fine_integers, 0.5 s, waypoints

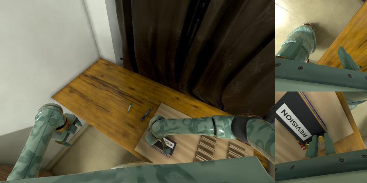R 277 -115 831, 0 0 -100, -53 85 0, 17. L 312 289 931, 0 1 -100, 95 -31 -1, 91. Base. Camera 96 -6 1540, 60 -5 -80, -9 -100 0
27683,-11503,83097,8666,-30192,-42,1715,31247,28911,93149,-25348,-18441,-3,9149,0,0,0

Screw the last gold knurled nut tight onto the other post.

27700,-11493,83064,-8772,-30159,-49,1198,31241,28901,93155,-25348,-18441,-5,9149,-3,-4,1
